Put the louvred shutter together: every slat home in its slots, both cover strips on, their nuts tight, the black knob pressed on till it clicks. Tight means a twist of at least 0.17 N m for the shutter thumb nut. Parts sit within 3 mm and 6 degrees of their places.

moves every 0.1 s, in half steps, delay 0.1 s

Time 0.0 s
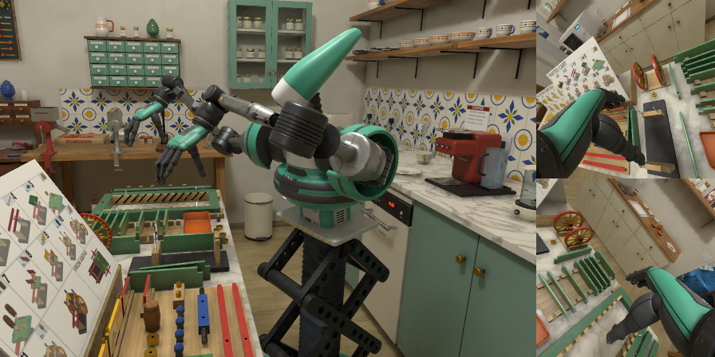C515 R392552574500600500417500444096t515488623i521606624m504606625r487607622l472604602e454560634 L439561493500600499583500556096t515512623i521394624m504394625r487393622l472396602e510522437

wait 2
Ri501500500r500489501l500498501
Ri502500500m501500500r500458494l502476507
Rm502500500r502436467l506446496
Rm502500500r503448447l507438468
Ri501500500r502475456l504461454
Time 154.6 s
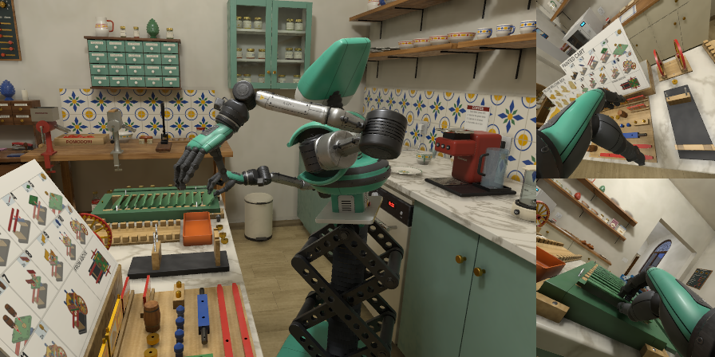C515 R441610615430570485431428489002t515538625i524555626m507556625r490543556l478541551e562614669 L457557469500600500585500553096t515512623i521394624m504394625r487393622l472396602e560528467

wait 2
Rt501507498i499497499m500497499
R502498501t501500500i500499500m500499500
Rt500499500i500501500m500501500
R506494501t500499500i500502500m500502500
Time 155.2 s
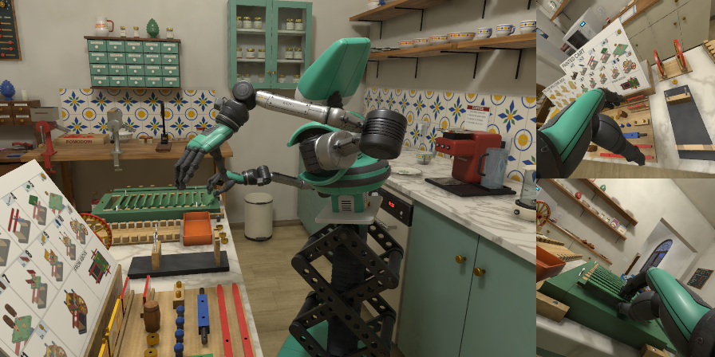C515 R441610615430570485431429489004t515537625i524556626m507556625r490543556l478541551e562614669 L456557469500600500585500553096t515512623i521394624m504394625r487393622l472396602e560528467

R517482503t500499500i500503500m500503500
R529470510501498498500t500498500i500503500m500503500
R531468533503494495500t500495500i500504500m500504500r500500503l500499503
R527474559509486489500t500496499m500502500r500499504e511424598
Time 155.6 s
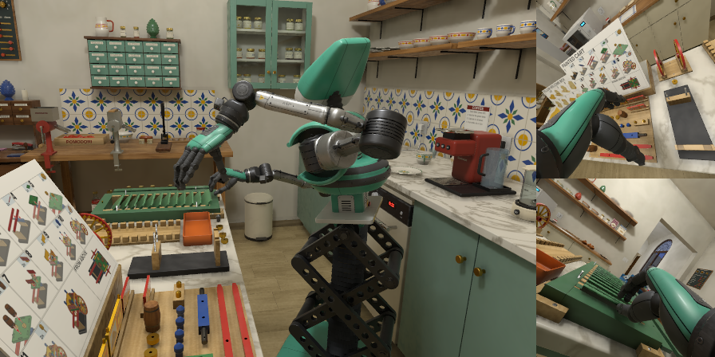C515 R444607616430570485431429489008t515535625i524558626m507559625r490543556l478541551e563613671 L456557469500600500585500553096t515512623i521394624m504394625r487393622l472396602e560528467

R522486586513480482500t500498499r500498507l501498506e514384623
R521494604515476479500l501499504e520356625
R519498607514476478500r500501504l500500502e526354600
R517498602514478478500r500500502l500500502e523364573
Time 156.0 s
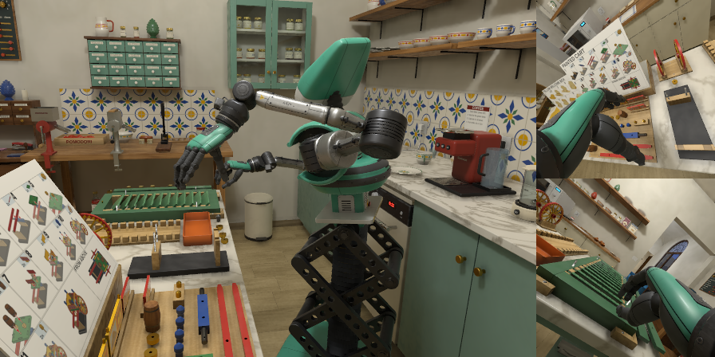C515 R449604631440578483426437475014t515532624i524561626m507561625r490541562l479539556e566593692 L456557469500600500585500553096t515512623i521394624m504394625r487393622l472396602e560528467

R515496594512480480500r500500502e520384547
R515498591511480481500r500499502e519412530
R514498588510482483500l501500502e517452515
R514498593511480481500e513482506
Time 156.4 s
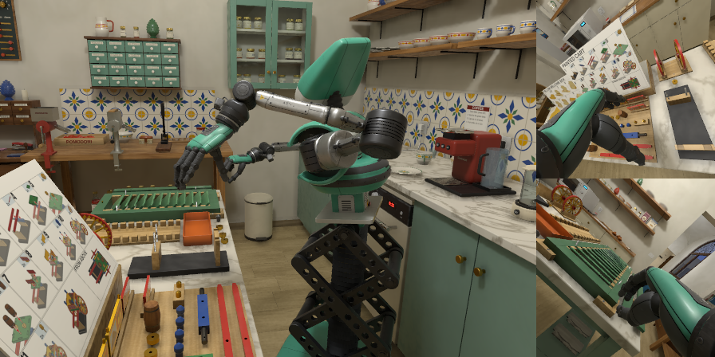C515 R453604650453587483423451459014t515532624i524561626m507561625r490541565l478539558e571570703 L457557469500600500585500553096t515512623i521394624m504394625r487393622l472396602e560528467

R516498601514476478500e502494501
R518496612514472478500e490492501
R520498613516472477500
R519500615516472477500
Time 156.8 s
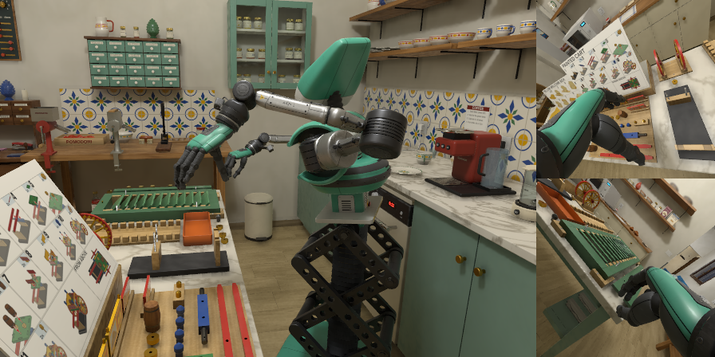C515 R457604671468594486425466443014t515532624i524561626m507561625r490541566l479539560e572567704 L457557469500600500585500553096t515512623i521394624m504394625r487393622l472396602e560528467

R517500614517472475500
R517500614517472475500
R518500612517474475500
R517500602516476477500
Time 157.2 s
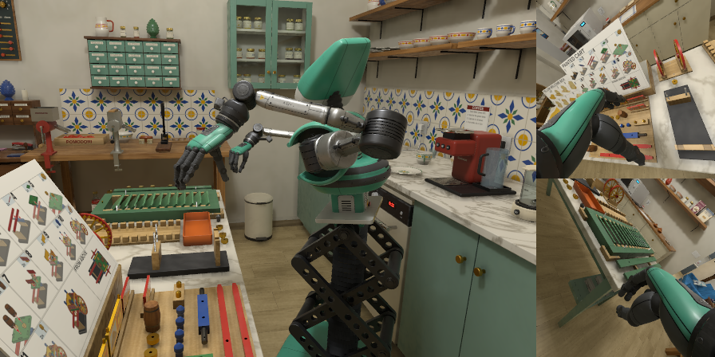C515 R461604691484598490432482429014t515532624i524561626m507561625r490541566l479539560e564567703 L457557469500600500585500553096t515512623i521394624m504394625r487393622l472396602e560528467

R515502587514480481500
R510502557510486487500
R504502528507494493500
hold
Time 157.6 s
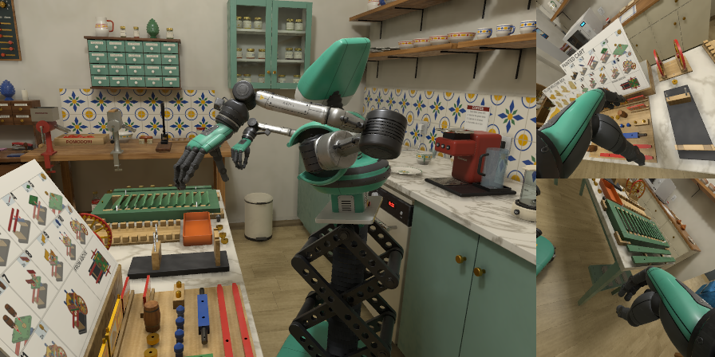C515 R465604711499600498444498418014t515532624i524561626m507561625r490541566l479539560e552564701 L456557469500600500585500553096t515512623i521394624m504394625r487393622l472396602e560528467

hold
hold
B501498503
B502494511
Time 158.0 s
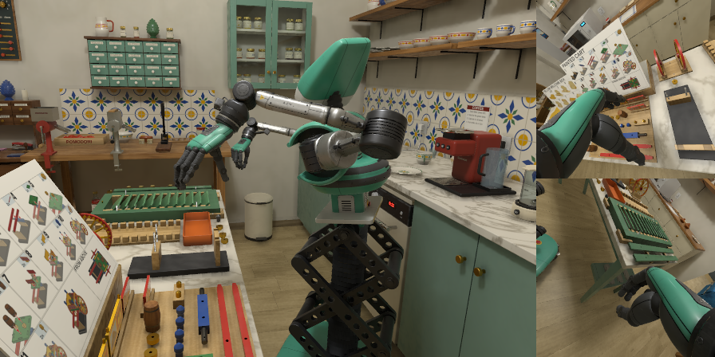C515 R466605712500600500444500417014t515532624i524561626m507561625r490541566l479539560e551564700 L457557469500600500585500553096t515512623i521394624m504394625r487393622l472396602e560528467

B505488523
B507482536
B510476547
B512470557
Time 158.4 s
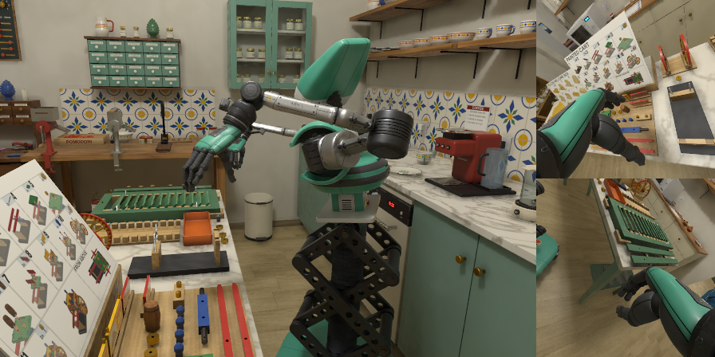C515 R458604710500600500449500414014t515532624i524561626m507561625r490541566l479539560e544564704 L463557467500600500581500558096t515512623i521394624m504394625r487393622l472396602e566528471

B515466566
B516463574
B518460580
B519458584
